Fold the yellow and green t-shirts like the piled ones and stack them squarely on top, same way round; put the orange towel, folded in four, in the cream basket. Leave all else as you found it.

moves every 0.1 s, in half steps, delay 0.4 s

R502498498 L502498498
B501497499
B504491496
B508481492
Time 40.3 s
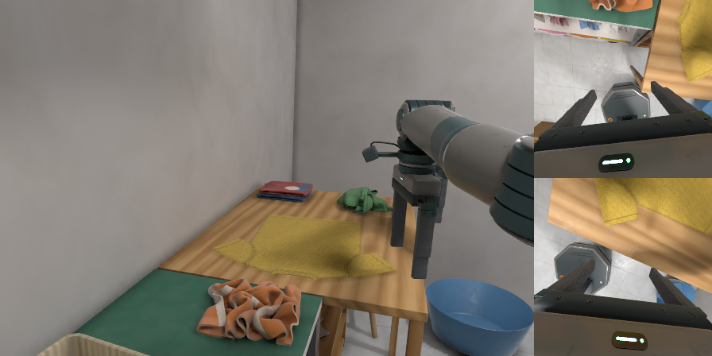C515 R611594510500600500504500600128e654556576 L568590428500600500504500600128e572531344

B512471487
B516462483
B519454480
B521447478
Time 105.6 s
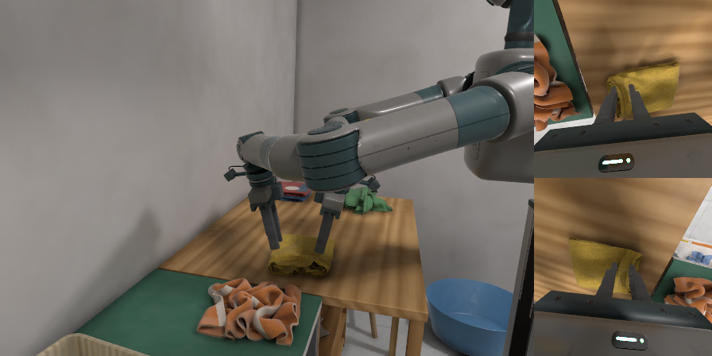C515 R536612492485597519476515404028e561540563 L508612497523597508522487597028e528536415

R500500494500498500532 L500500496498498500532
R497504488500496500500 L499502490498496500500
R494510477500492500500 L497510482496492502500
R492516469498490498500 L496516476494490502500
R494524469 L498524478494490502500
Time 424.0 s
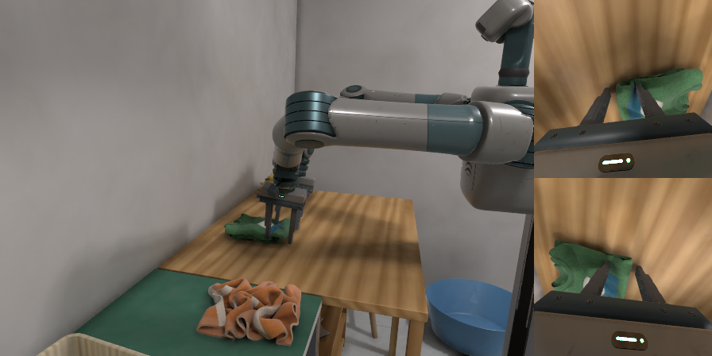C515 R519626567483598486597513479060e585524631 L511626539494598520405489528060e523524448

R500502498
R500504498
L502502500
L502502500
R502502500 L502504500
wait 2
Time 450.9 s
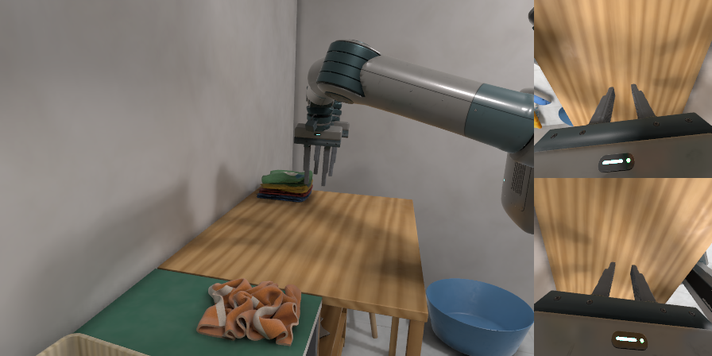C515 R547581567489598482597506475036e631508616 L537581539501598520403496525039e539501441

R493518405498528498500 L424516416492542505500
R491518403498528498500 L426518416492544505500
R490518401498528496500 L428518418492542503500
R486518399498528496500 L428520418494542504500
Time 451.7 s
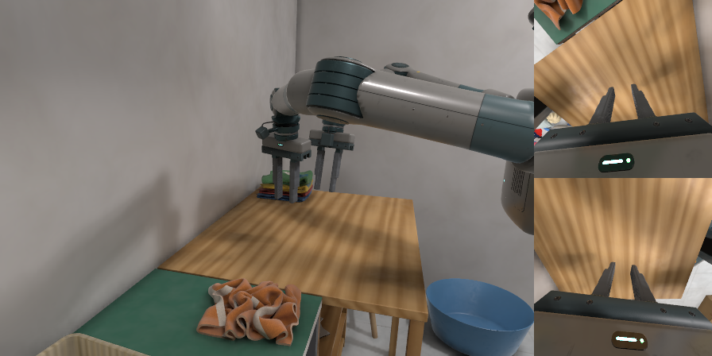C515 R545587539489598485585502448036e615504606 L513587514503599511424495565039e532509424

R472524392498532496500 L440524423494542502500
R470524389498530496500 L444526425494542502500
R468524389498530498500 L445524430494540500500
R468524391498530498500e429508404 L449526432494538500500
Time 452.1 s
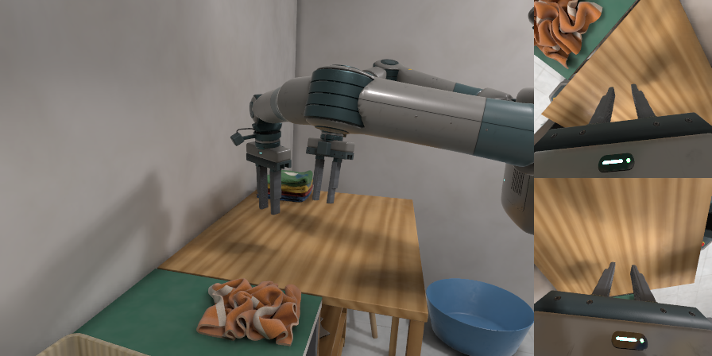C515 R541591522489598487575499434036e603502596 L502591501504600507442497581039e531513418

R466526391498530498500e432510398 L453526434494536500500
R466526393498528498500 L455524436494536500500
R466526393498528498500 L455526438494534500500
R464526395498528498500 L458526443496534498500
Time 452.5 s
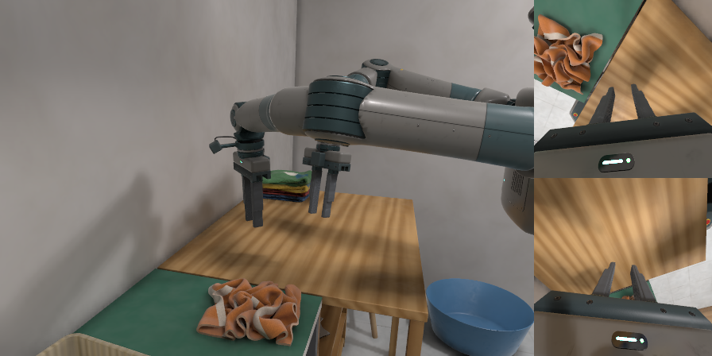C515 R536595505489599488562497422036e590502582 L492595489506600503462499592039e530517413

R464526395498528498500 L460528445496532498500
R462526395498528498500 L464526447496532498500
R462526395498526498500 L466528447496532500500
R460526395498526498500 L470528452496530500500
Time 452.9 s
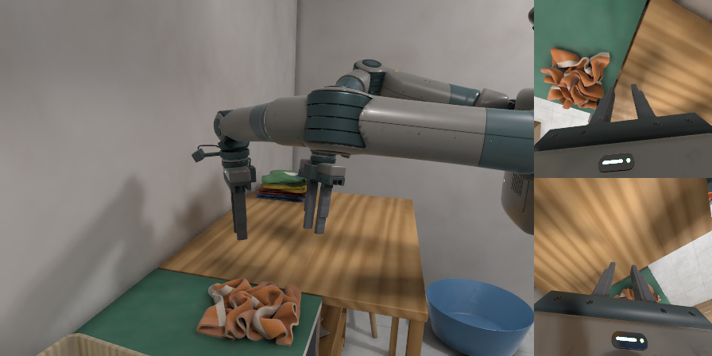C515 R531599490489599489551496414036e580504566 L485599480507600500479502598039e529521410

R460526399498526498500 L471526454496528498500
R465522413498522500500e475532402 L477522462496524498500
R473518432498518500500 L484518471498518498500
R483508459 L493510483498512500500
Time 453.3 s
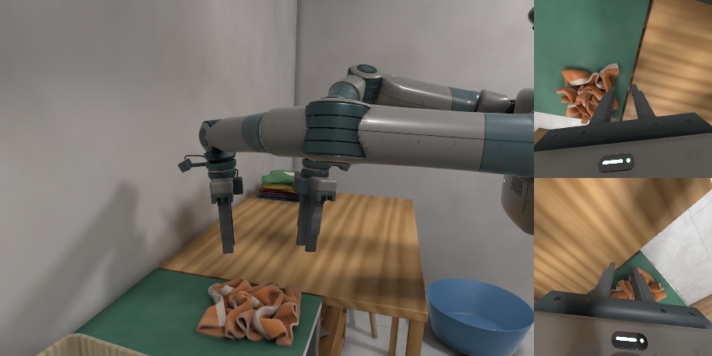C515 R524604471490599490535494406036e572508549 L478604471508600496499504600039e529525409

hold
hold
R502498500500500502500
hold
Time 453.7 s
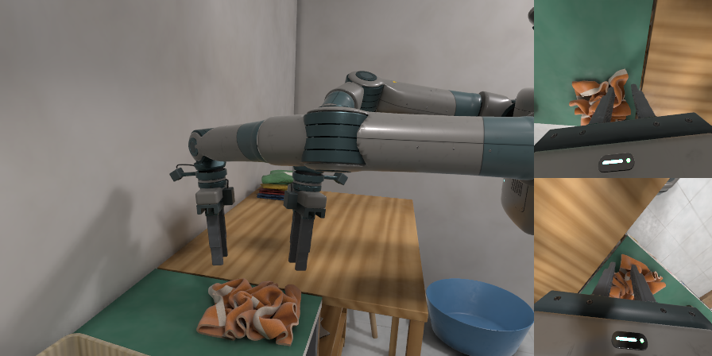C515 R518608458491599491524493403036e568513533 L474608465509599494511505599039e528528409

hold
hold
R502498502
R504498504 L502496502
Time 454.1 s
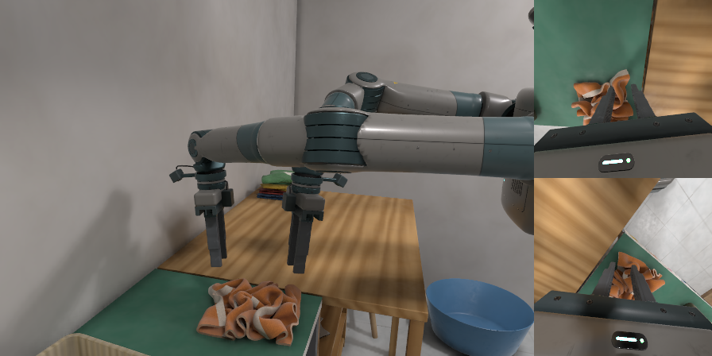C515 R517608455490599490522493403036e567514530 L474609464509599493514506599039e528528409

L502496504
hold
R502498502
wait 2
R504506502 L502506504
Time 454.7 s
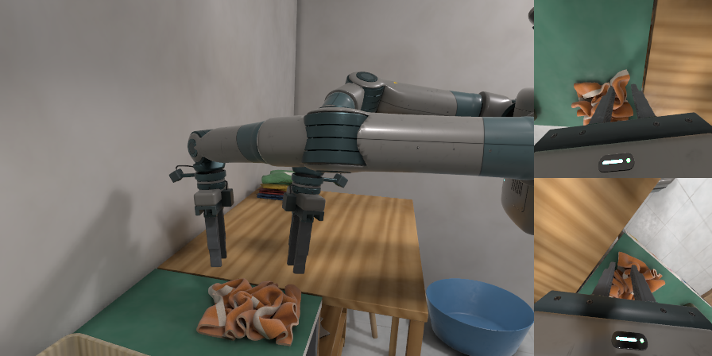C515 R517608455490599491522493403036e567514530 L474609464509599493514506599039e528528409

R504514504 L500514506
R504526504 L497528510
R504536506 L495538514
R504544504 L497546512
R504550504 L497550510
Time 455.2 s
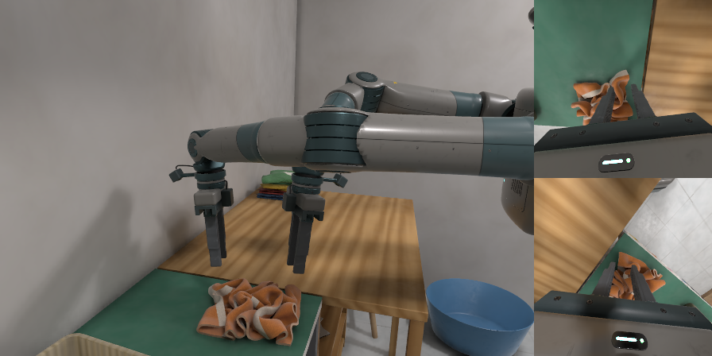C515 R517608455490599491522493403036e567514530 L474609464509599493514506599039e528528410

R504552502 L500550506
R504552502 L502548502
R502542500 L502540500
R502534500 L504532500
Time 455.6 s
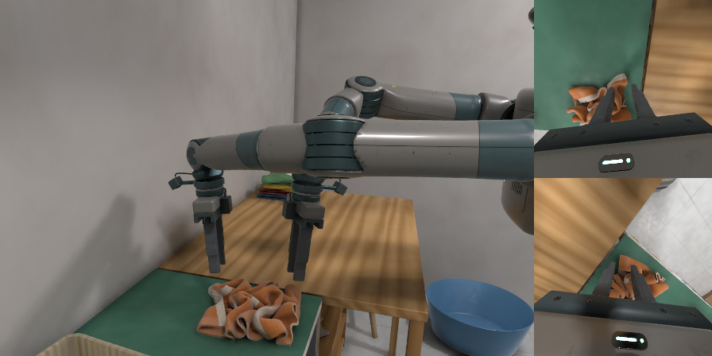C515 R517613456490599491522493403036e567517530 L473614466509599493514506599039e529532413

R502520500
hold
hold
hold
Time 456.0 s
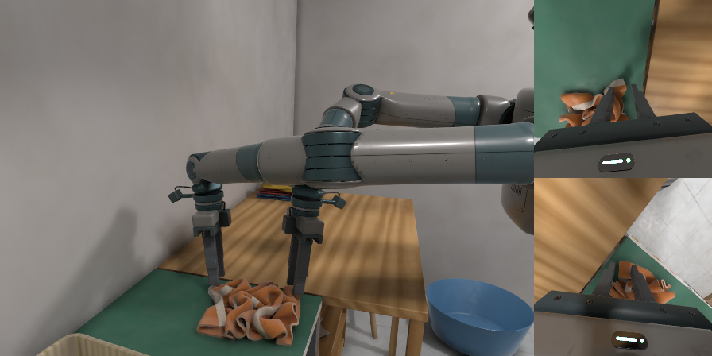C515 R517622456490599491522493403036e566522530 L472623467509599493514506599039e529537415

L502500500
hold
hold
hold
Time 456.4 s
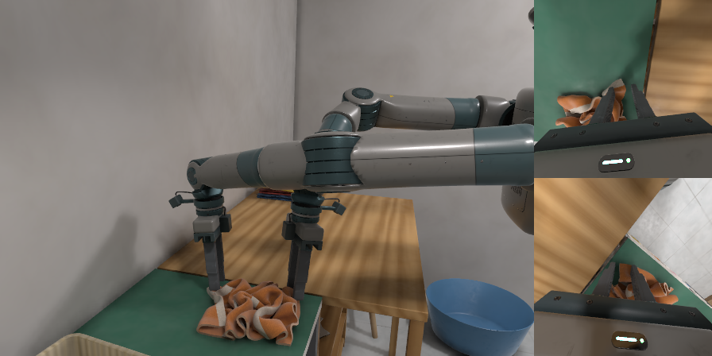C515 R517625456490599491522493403036e566524529 L472625467509599493514506599039e529538416

hold
R502500500 L504502500
R502502500
L504502500
L504502500
R502502502
L504504500
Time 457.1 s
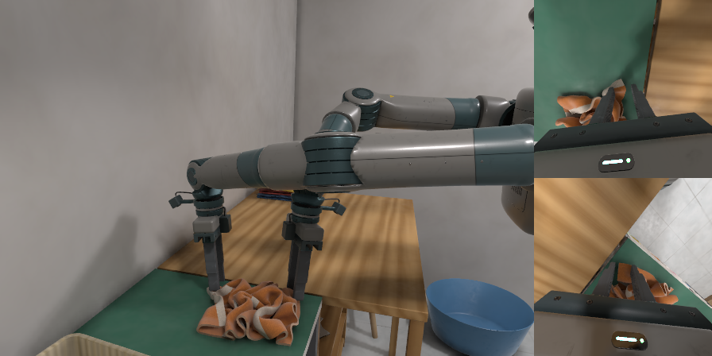C515 R517625456490599491522493403036e566524529 L472625467509599493514506599039e529539416

hold
R502500500
R502502500 L502502500
hold
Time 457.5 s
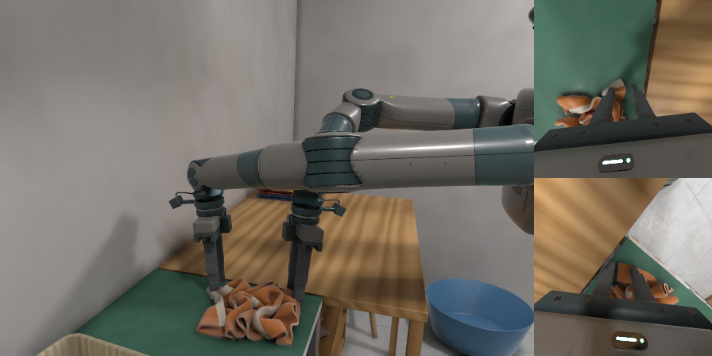C515 R517626456490599491522493403036e566525529 L472625467509599493514506599039e529539416

hold
L504504500
hold
hold
hold
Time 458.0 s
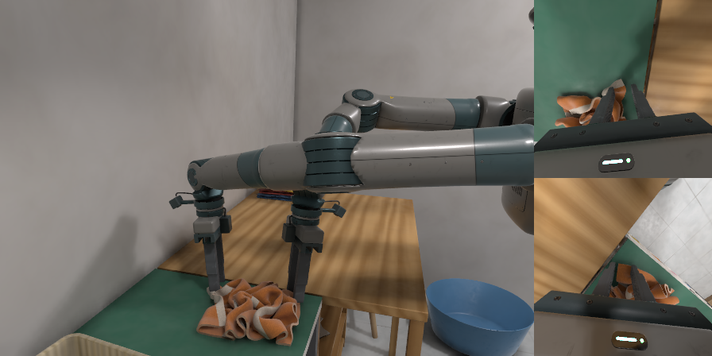C515 R517626456490599491522493403036e566525529 L472626467508599493513506599039e529539416

R502500500 L502504500494500502500
R502502502 L502506500486500503500
R502504502 L504506502478502504500
L504506502478502504500
L504504502482502503500
hold
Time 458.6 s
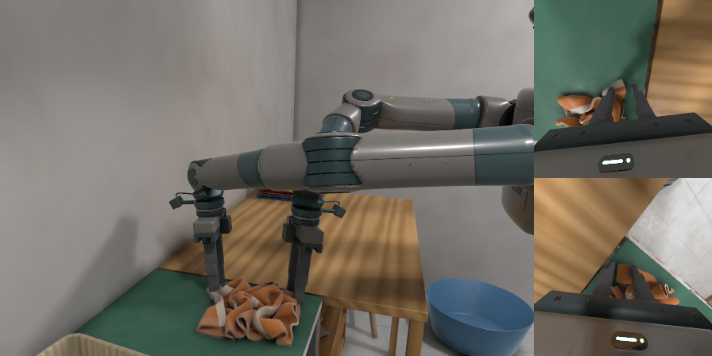C515 R517627456490599491522493403036e566525529 L472626466508599491513508599039e529539417

L504502500496500502500
L504500498
hold
hold
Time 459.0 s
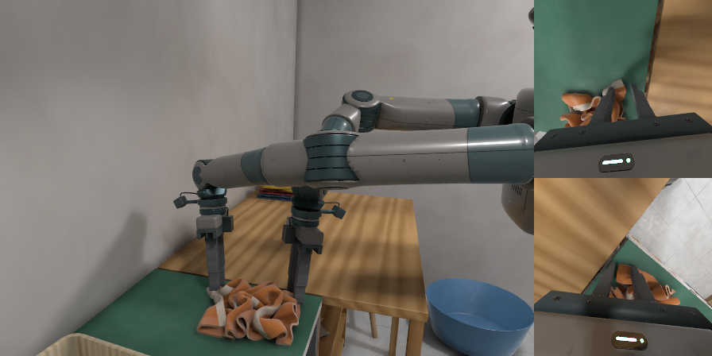C515 R517627456490599490522493403036e566526529 L472626467506598480514519597039e530539425

hold
R502500500
L504502498
R502502500 L504504498
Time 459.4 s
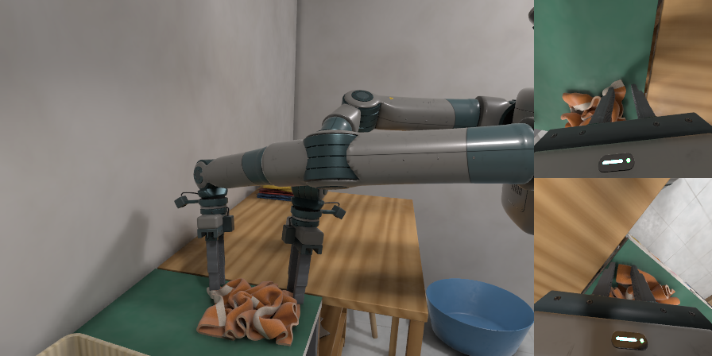C515 R517627456490599490522493403036e566526529 L472627467506597478514521597039e531539426

hold
R502504500
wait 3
R502502498500500500489 L502504496500500498487
R502502496 L503504492
R502502494 L503504490
R502502496
R502502496
hold
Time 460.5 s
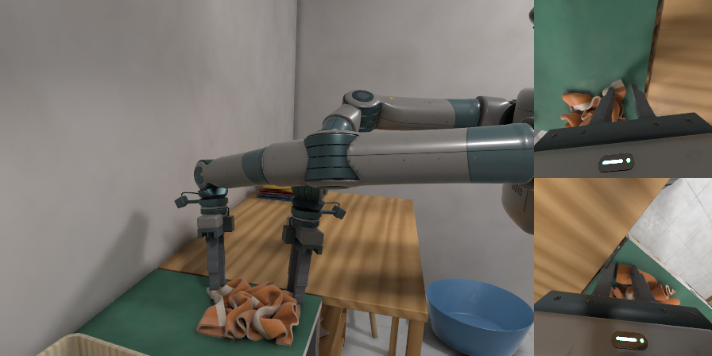C515 R517627456489599491522494403031e566526528 L472627467506598479514520597028e531540426

hold
R502502494498500500490 L503502492498500500490
R505502492498500500490 L501502488498500500490
R505502490498500500490 L501502488498500500496
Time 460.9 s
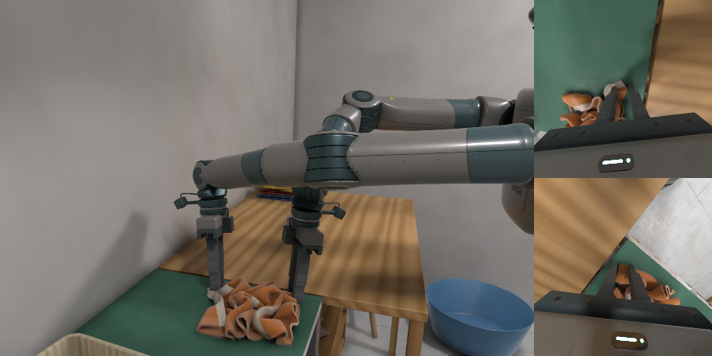C515 R517627456490599491522494403026e566526528 L472627467506598479514520597027e530540425

R502502494500500500497
hold
hold
hold
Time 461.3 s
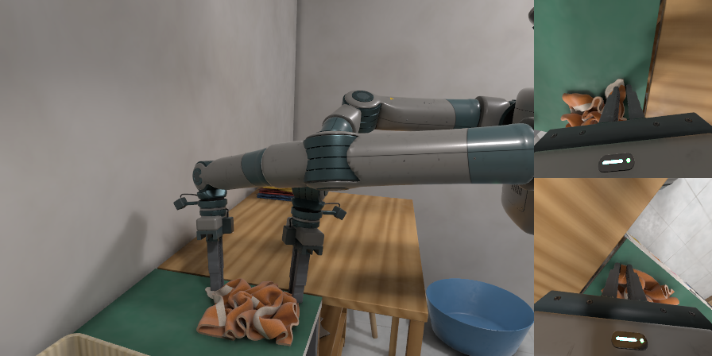C515 R517627455490599491522493403015e566526528 L472627466506598479514520597017e530540425

hold
hold
R502502496498500500494 L502502496500500502494
R502502496498500500494 L502502494500500502494
R502504494500500500494 L502502494
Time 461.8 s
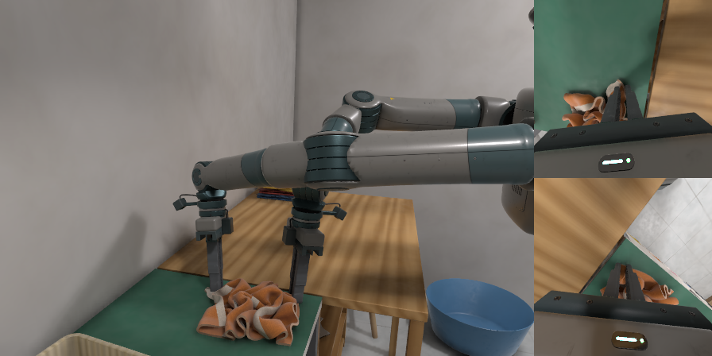C515 R518627455490599491522494403013e566526527 L472627465506597479514520597013e530540425

R502502496500500500495
R502502496500500500495
hold
hold
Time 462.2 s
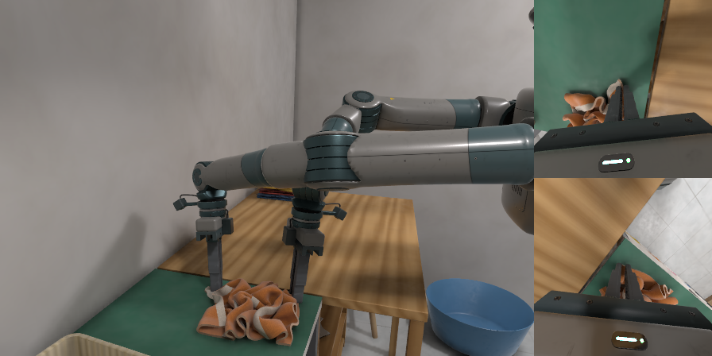C515 R518627455490599491522493403009e566526527 L472627464506598479514520597005e530540424

R502504500
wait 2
R504488500 L502490498
R506472502500498500500 L500472498502498500500
R510448505 L498448500504498500500
R513426509500496502500 L498424504506496500500
R517412513500496502500 L500410504506496500500
R519408517500494500500 L502408504506494500500
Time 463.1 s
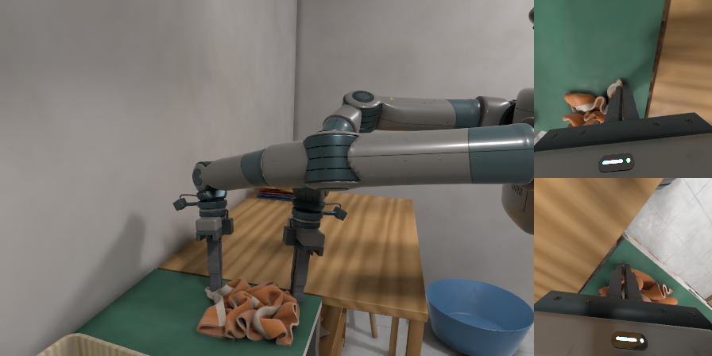C515 R518627454490599491522493403007e566526527 L472627464506598479514520597005e530540423

R520410522500494500500 L502410506506492500500
R522414526500492500500 L502412504508488501500
R526414532502490500500 L504414506508486503500
R527416536502490500500 L506416506508484503500
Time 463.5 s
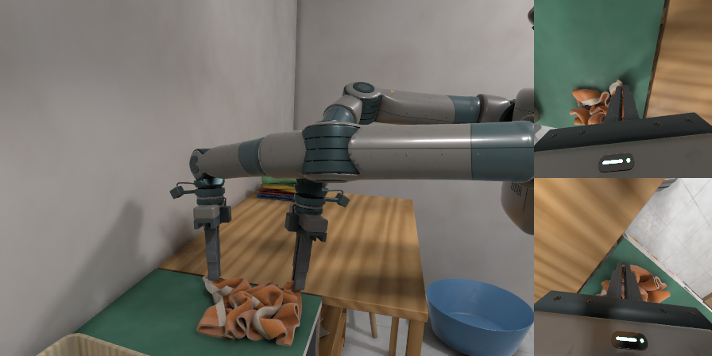C515 R519618455489599490523493403006e567519530 L471618464506598481512518598005e529534420

R531420540502488500500 L507418509508480503500
R531424546500488500500 L505422508508478501500
R532426551500488498500 L505426508508476501495
R532430555500488498500 L507428511508474501500
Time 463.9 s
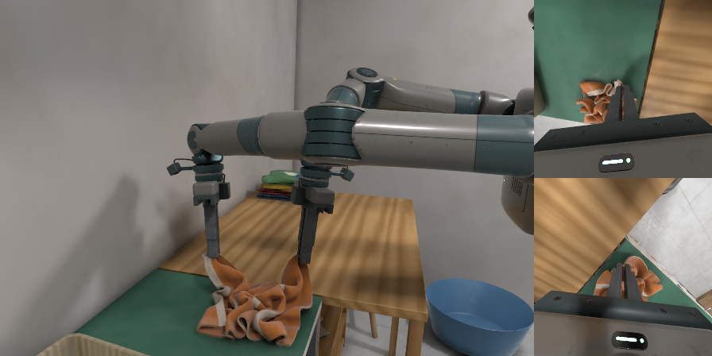C515 R522604459489599490527494404006e569509536 L471604465506599485507514599005e529526416

R532430557502486498500 L507430513506474500500
R532432559502484500500e532462557 L507432513506472500500
R531434561502484500500e534464559 L507432515506472500500
R529436562500484500500e535468561 L509434515506470500500
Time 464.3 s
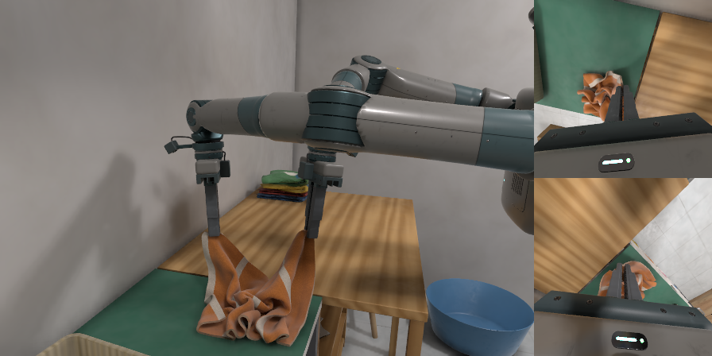C515 R527591466489599490533494406006e573501545 L471591466506599491495510599003e529520414

R527436566500482498500 L509436515504470502500
R525438568502482498500 L511438515504470502500
R521440572502480500500 L517440513504470500500
R518444574502478500500 L521442514504468500500
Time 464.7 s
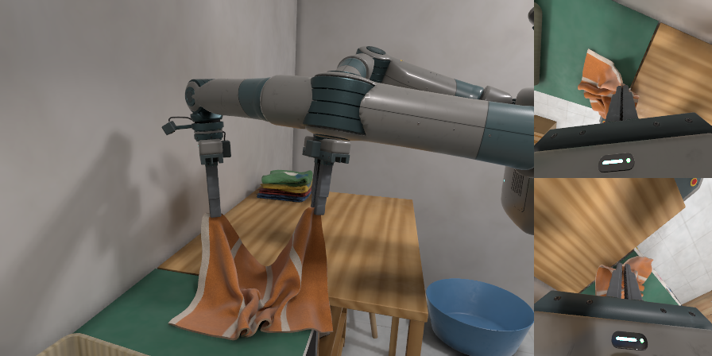C515 R531581475490599490541495409006e578494554 L472581468507600495480506598002e530514413

R516446575502478500500 L527446514502468500500
R514448577504476500500 L531448514502468500500
R510450579504476500500 L535448515502468500500
R508452579504476500500 L537452513502466500500
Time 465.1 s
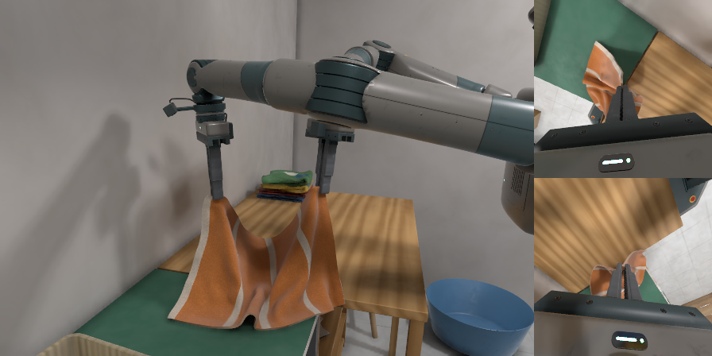C515 R535571486491599490550495413006e584490564 L473571470507600499465504593002e531509412

R508456581502476498500 L541452513502466500500e509468491
R506456581502474498500 L543456513502466498500
R504456583502474500500 L543456513502468498500
R504458583502474500500e533500541 L545458513502468498500
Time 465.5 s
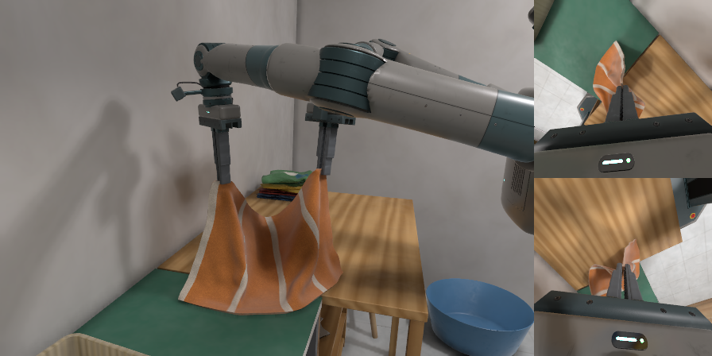C515 R537562498492599490561497421006e591488574 L477563473506600501449502586002e532504410

R504460585502474500500 L545458511502468498500
R502460584502474500500 L545460511502468498500
R500462584502474500500 L545462509502468498500
R498464584502474500500 L545462511502468500500
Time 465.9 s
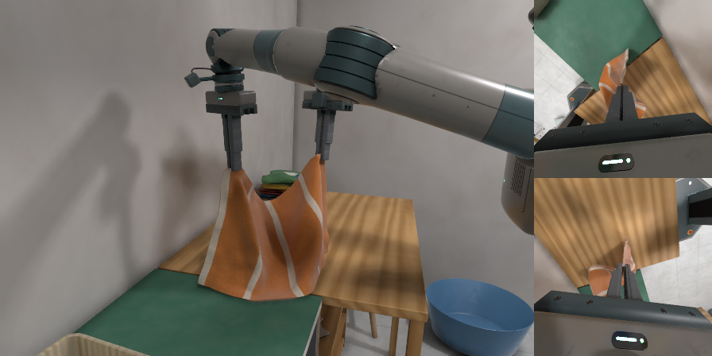C515 R537556509494599490570497429006e597488582 L482556475506600503435502576002e533499407

R496466584502474500500 L545466509502470500500
R491466586502474502500 L546466507502470500500
R487468585502474502500 L548468506502472498500
R485470585502476502500 L550470506502472498500
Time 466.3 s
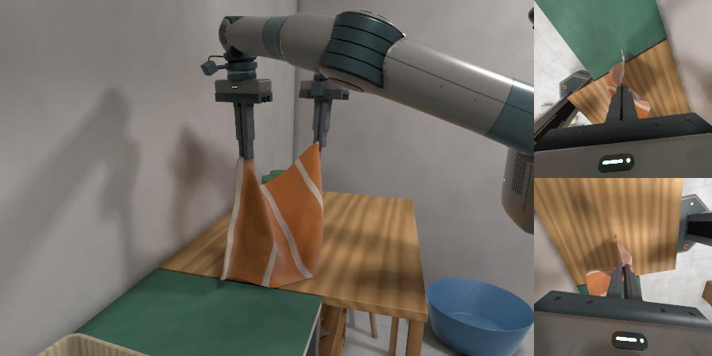C515 R537550523495599490580498440006e603489589 L489550477506600505423501564002e535494404

R483472585502476500500 L550470506502472498500
R482474583502476500500 L550474504502472498500
R482478573502480500500e504504504 L544478503502476498500
R488484557502484502500e502502502 L536482501502482498500
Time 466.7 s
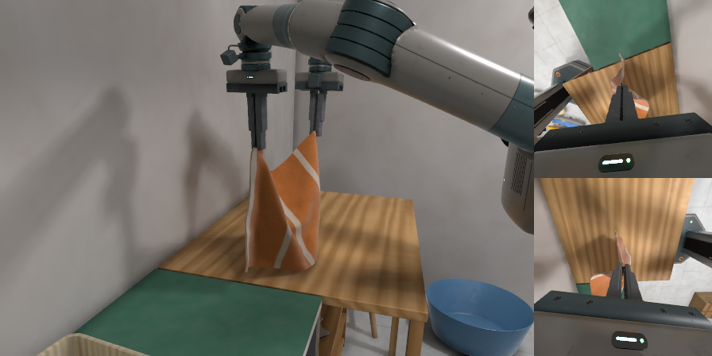C515 R536544538496599490589499454006e607490594 L497544479504600507412500548002e537490400

R493490534502490502500
R497494516 L512494499
hold
hold
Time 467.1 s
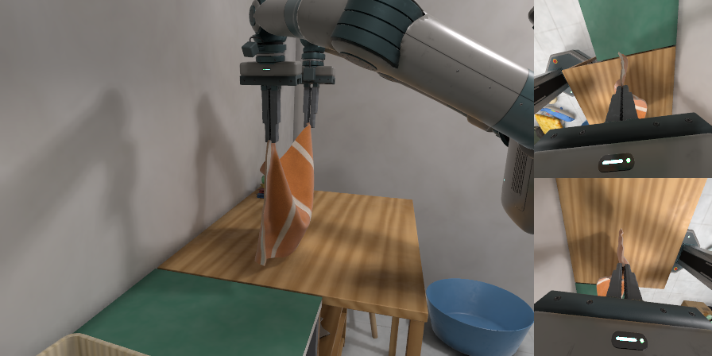C515 R532540552497599489594499466006e609492596 L504540480504600509406500534002e539486397

R502498498
hold
L504498498500498502500
hold
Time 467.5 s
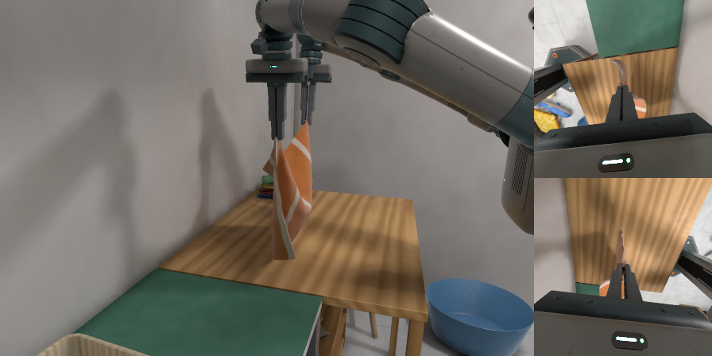C515 R531539556497599490595500470006e609491597 L507539480504599510405501530002e539486396

L502498498
hold
hold
hold
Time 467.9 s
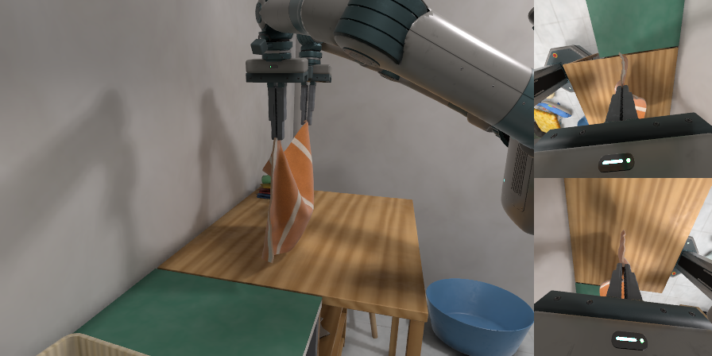C515 R531539556497599490595500470006e609491597 L507539480504599510405501530002e539485396

R502498496 L500498498
hold
hold
hold
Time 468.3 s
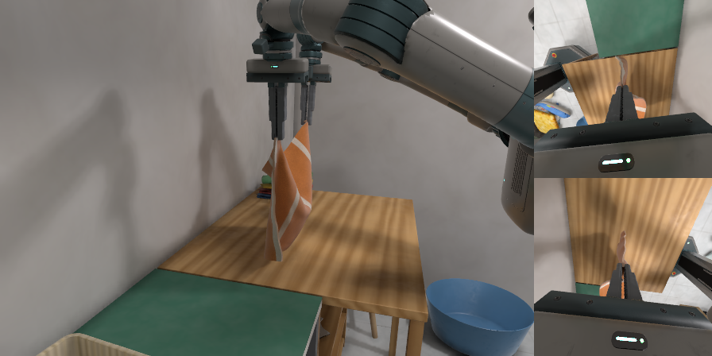C515 R531539556497599490595500470006e610491597 L507539480503599510404500529002e539485396

hold
hold
hold
hold
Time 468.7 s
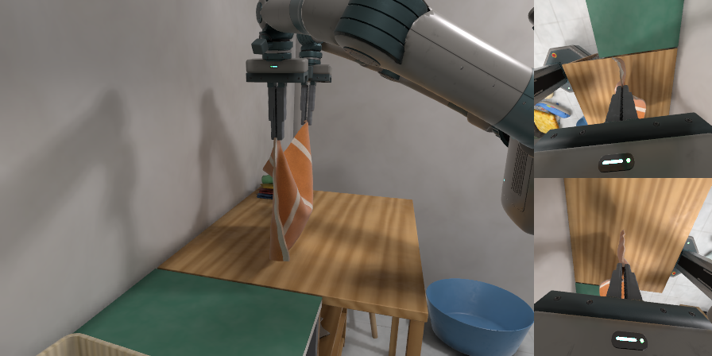C515 R531539556497599490595500470006e609491597 L507539480503599510404500529002e539485396

hold
hold
hold
hold
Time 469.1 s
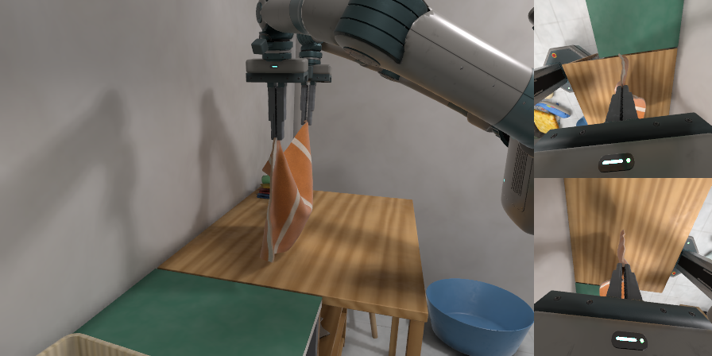C515 R531539556497599490595500470006e609491597 L507539480503599510404500529002e539485396

hold
hold
hold
hold
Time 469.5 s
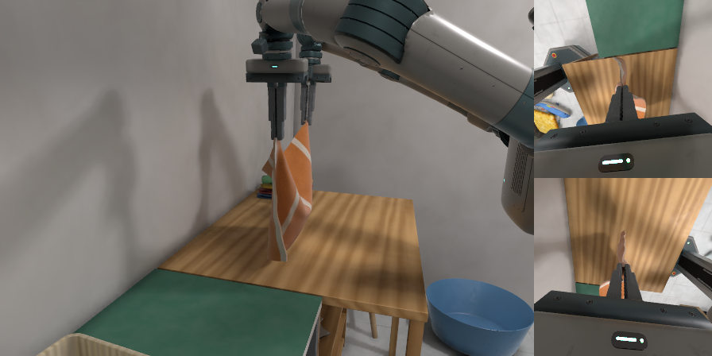C515 R531539556497599490595500470006e609491597 L507539480503599510404500529002e539485396

hold
hold
hold
hold
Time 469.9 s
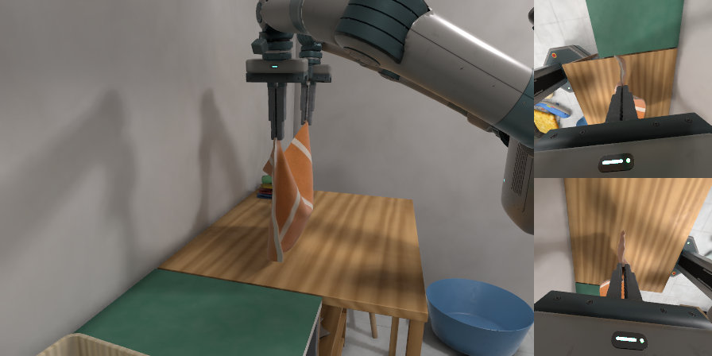C515 R531539556497599490595500470006e609491597 L507539480503599510404500529002e539485396

hold
hold
hold
hold
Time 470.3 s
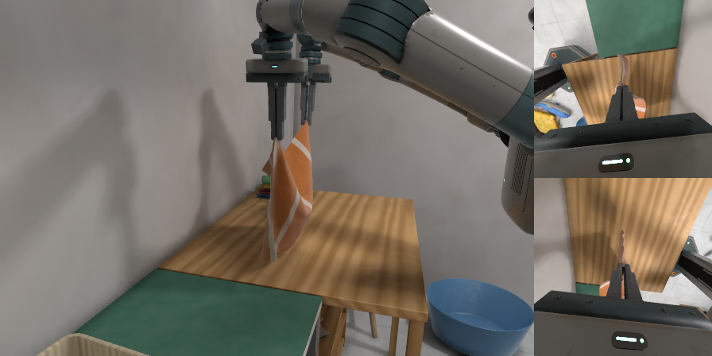C515 R531539556497599490595500470006e609491597 L507539480503599510404500529002e539485396

hold
hold
hold
hold
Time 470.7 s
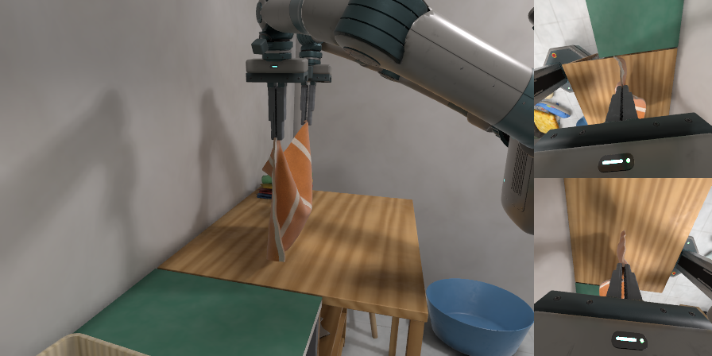C515 R531539556497599490595500470006e609491597 L507539480503599510404500529002e539485396

hold
hold
hold
hold
